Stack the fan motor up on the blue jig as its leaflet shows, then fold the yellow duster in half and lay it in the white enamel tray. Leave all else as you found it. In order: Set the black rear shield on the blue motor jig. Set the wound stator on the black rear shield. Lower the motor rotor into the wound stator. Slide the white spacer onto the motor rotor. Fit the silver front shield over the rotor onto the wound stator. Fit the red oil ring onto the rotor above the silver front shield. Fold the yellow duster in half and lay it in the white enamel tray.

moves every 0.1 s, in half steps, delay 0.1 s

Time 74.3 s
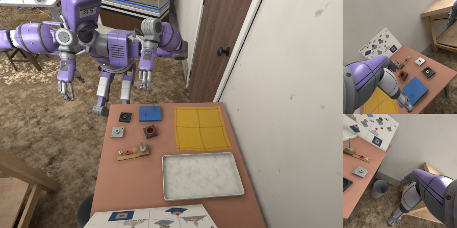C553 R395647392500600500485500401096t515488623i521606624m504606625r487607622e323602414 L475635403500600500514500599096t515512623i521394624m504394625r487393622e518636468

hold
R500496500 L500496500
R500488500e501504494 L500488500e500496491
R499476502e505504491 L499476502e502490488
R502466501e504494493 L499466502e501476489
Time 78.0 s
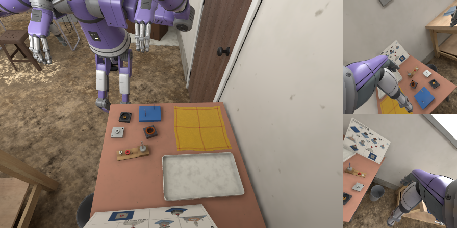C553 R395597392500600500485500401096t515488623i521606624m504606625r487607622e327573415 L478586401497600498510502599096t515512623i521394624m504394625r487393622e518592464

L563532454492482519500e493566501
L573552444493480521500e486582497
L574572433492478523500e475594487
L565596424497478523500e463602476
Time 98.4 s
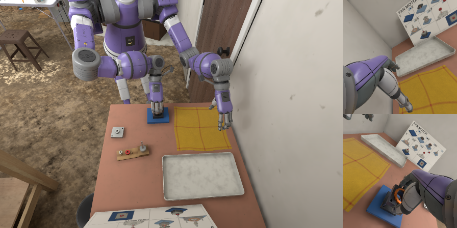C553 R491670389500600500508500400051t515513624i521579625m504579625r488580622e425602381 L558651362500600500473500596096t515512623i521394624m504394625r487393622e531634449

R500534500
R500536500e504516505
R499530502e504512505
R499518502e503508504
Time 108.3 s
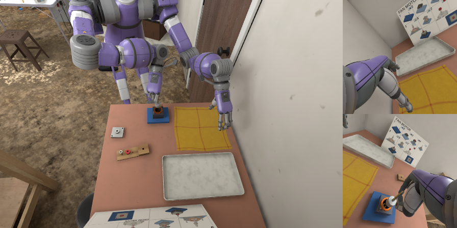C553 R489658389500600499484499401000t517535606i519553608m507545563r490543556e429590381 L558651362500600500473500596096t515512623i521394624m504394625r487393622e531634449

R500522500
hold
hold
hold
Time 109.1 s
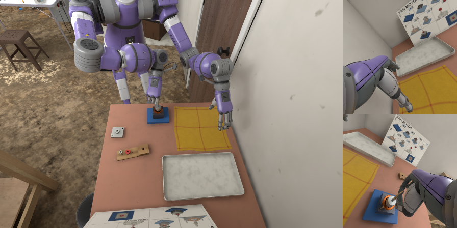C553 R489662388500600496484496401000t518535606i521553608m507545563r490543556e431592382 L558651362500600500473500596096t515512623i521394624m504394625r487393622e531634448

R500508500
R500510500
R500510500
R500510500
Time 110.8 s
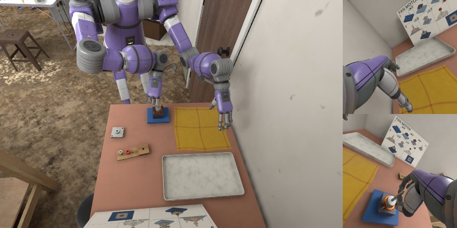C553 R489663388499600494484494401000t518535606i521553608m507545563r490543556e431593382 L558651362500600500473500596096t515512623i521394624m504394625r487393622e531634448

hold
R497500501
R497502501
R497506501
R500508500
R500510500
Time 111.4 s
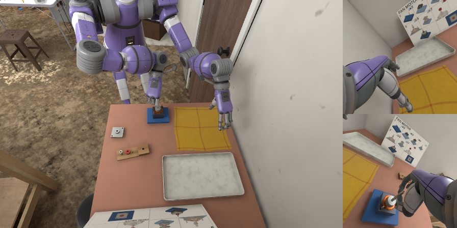C553 R489664388500600494484494401000t518535606i521553608m507545563r490543556e431594382 L558651362500600500473500596096t515512623i521394624m504394625r487393622e531634448

R500510500
R500512500t502507498
R500512500
R500512500
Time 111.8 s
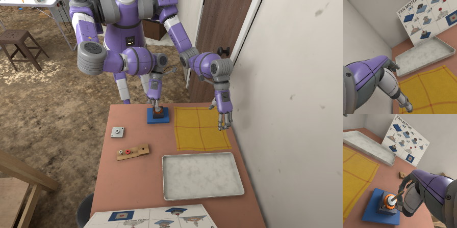C553 R489667388499600494484494401000t518535607i521553608m507545563r490543556e431596382 L558651362500600500473500596096t515512623i521394624m504394625r487393622e531634448

R500510500
R500510500
R500512500
R500510500
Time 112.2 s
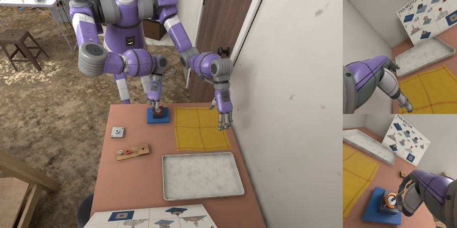C553 R489669388499600494484494401000t518535607i521553608m507545563r490543556e432597382 L558651362500600500473500596096t515512623i521394624m504394625r487393622e531634448

hold
R500498500
hold
hold
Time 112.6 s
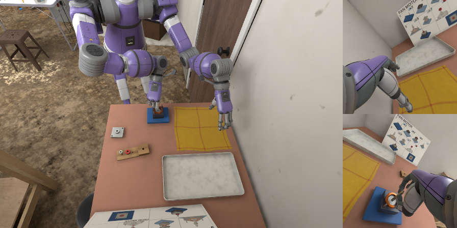C553 R489669388499600494484494401000t518535607i521553608m507545563r490543556e432597382 L558651362500600500473500596096t515512623i521394624m504394625r487393622e531634449

R500500500
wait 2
R500502500t501504498i499495497
Rt500501500i500499500
Rt500499500i500501500
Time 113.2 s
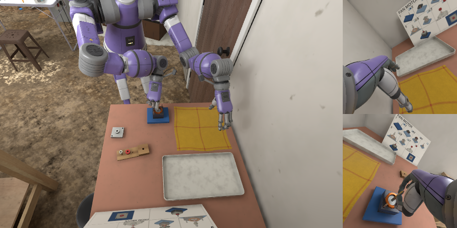C553 R489670388500600494484494401000t518535607i520553608m507545563r490543556e432597382 L558651362500600500473500596096t515512623i521394624m504394625r487393622e531634448

R500502500t500498500i501502500
Rt500498500i500502500
R500502500t500497500i500503500
Rt500493501i500509500m500499503r500499503
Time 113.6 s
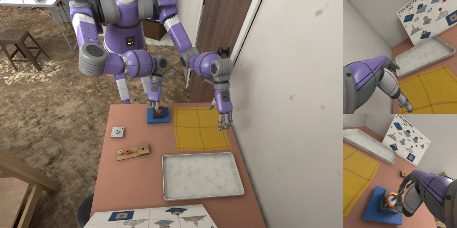C553 R489670388499600494484494401003t518532607i521556608m507545563r490543556e432598382 L558651362500600500473500596096t515512623i521394624m504394625r487393622e531634448

Rt500495501i499508500m500499507r500498506
Rt499499500i498506500m500498507r500497507
R500496500t499501499i498503500m500500506r500498506
R500478500t500500499i498503500m500500505r500499504
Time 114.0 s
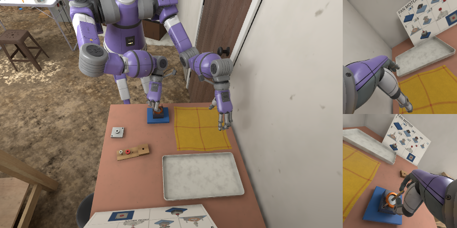C553 R489670388499600494484494401010t517529607i519564608m507543570r490540563e432598382 L558651362500600500473500596096t515512623i521394624m504394625r487393622e531634448

R497458496
R485450481500506500500t500499500
R471454462500514500500r500500501
R454474437502520501500e448476483
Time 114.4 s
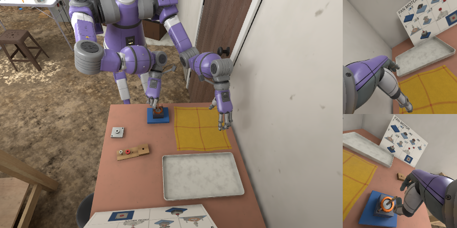C553 R486661385500600494480494402012t518528607i518566608m507543574r490540565e427593380 L558651362500600500473500596096t515512623i521394624m504394625r487393622e531634448

R441496419502522501500e434484483
R436516412503522499500e431496486
R437526414503522499500e435506490
R437532414500522500500e442510494
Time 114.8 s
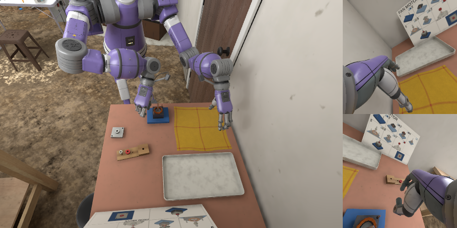C553 R474662367499600496465496407012t517528607i518566608m507543574r490540566e414591377 L558651362500600500473500596096t515512623i521394624m504394625r487393622e531634449

R438534417500522500500e452512497
R439538418500522500500e457516500
R439540418501522498500e463518501
R439544418501522498500e470520502
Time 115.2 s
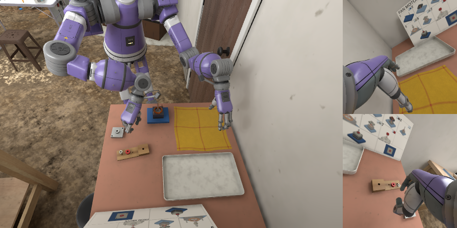C553 R461670350499600497450497413012t517528607i518566608m507543574r490540566e405594377 L558651362500600500473500596096t515512623i521394624m504394625r487393622e531634449

R441548423500522500500e478522502
R447546429500520500500e489522503
R458542443500516500500
R471532460501512498500
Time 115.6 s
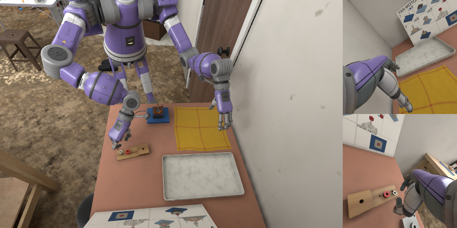C553 R451679336499600498439498421012t517528607i518566608m507543574r490540566e402599378 L558651362500600500473500596096t515512623i521394624m504394625r487393622e531634448

R483526477500508500500
R492512489
R499504497
hold
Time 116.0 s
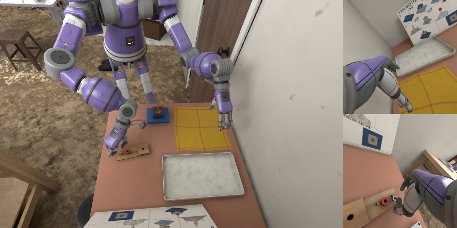C553 R448682333499600499436498423012t517528607i518566608m507543574r490540566e403601378 L558651362500600500473500596096t515512623i521394624m504394625r487393622e531634449

hold
R500514500501494498500
R500526500501490498500
R499534502500490500500
R499532502500492500500
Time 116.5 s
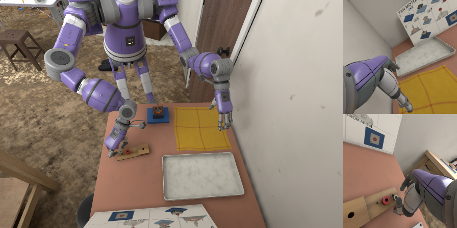C553 R448686333499600499439499420012t517528607i518566608m507543574r490540566e402603378 L558651362500600500473500596096t515512623i521394624m504394625r487393622e531634448

R499528502
R500520500
hold
hold
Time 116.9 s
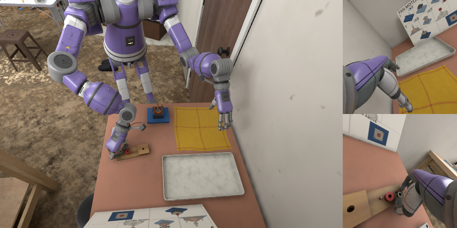C553 R448691333499600499442499419012t517528607i518566608m507543574r490540566e403606379 L558651362500600500473500596096t515512623i521394624m504394625r487393622e531634448

Ri499500500
hold
Rt500503500i500497500
Rt500505500i501495500
R501502498
Rt500503500i500495500
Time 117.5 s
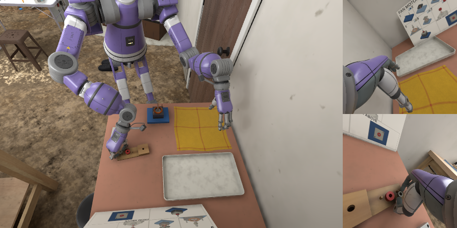C553 R448691333499600499442499419007t517531607i518563608m507543574r490540566e403606379 L558651362500600500473500596096t515512623i521394624m504394625r487393622e531634448

R500502500i500495500
Rt500501500i500495500
Rt500499499i500499499
R500504500t500501498i500498498m500500498r500500498
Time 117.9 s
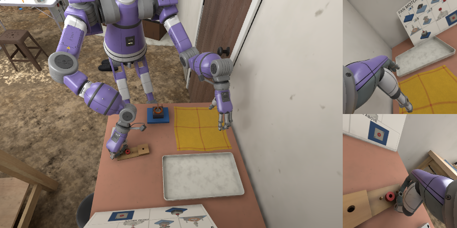C553 R448691333499600499442499419004t517532607i518559608m507543574r490540566e403606379 L558651362500600500473500596096t515512623i521394624m504394625r487393622e531634448

Rt501502498m500500497r500500497
R500502500t501504499i501497500m500500497
Rm500500497r500500497
Ri500497500m500500497r500500497
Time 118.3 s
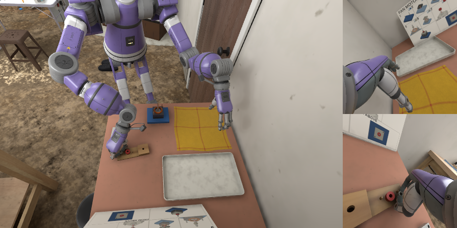C553 R448691333499600499442499419003t518533606i519559607m507543571r490540563e403606379 L558651362500600500473500596096t515512623i521394624m504394625r487393622e531634448

Rt500503499i500496499m500500497
R500500500m500500497r500500497
R500496500
R500492500m500500497r500501498
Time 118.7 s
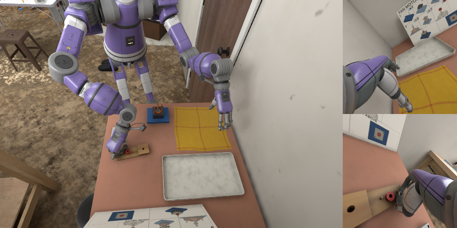C553 R448691333499600499442499419003t518533606i518558608m507543567r490540560e403606379 L558651362500600500473500596096t515512623i521394624m504394625r487393622e531634449

R500484500
R501476503500498500500
R510470515500490500500m500501499r500501499
R522466530500478500500
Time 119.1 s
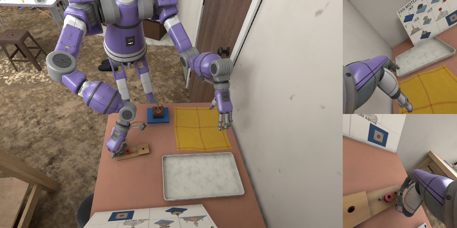C553 R449687333499600499443499418003t518533606i518558608m507543565r490541558e401603379 L558651362500600500473500596096t515512623i521394624m504394625r487393622e531634448

R541460551500466500500
R552456568500456500500e489468494
R560454579500452500500e496466495
R559456581500450500500e502470496
